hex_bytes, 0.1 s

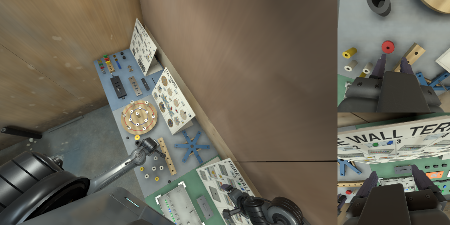R 314 742 -161, 0 100 0, 52 0 -86, 94. L -104 887 86, 0 100 1, 70 -1 72, 42. Base. Head 29 68. Camera 969, 0 93 38, 100 0 0

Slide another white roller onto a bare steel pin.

80080080080080080000075C7978408008008008EC800800800800800
